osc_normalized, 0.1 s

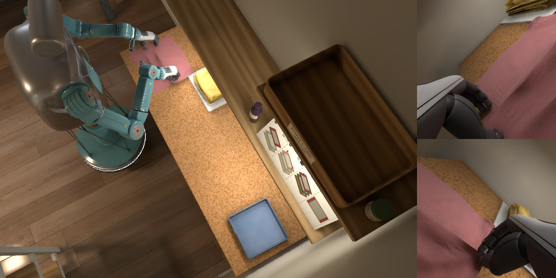R 481 -117 43, 1 0 -100, 100 1 1, 0, tips 16 44 122, 21 57 124, 4 55 123. L 469 129 17, 0 0 -100, -100 1 0, 43, tips 15 -18 124, 21 -76 126, 4 -76 126. Base. Camera 261 -973 1698, 14 27 -95, 89 -47 -1

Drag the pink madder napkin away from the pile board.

[0.000, 0.000, 0.000, 0.000, 0.000, 0.000, 1.00, 0.000, 0.000, 0.000, 0.000, 0.000, 0.000, 0.000, 0.000, 0.000, 0.000, 0.000, -0.007, 0.000, 0.000, 0.000, 0.09, 0.000, 0.000, 0.000, 0.000, -0.006, 0.000, 0.000, -0.006, 0.000, 0.000, 0.000, 0.000]
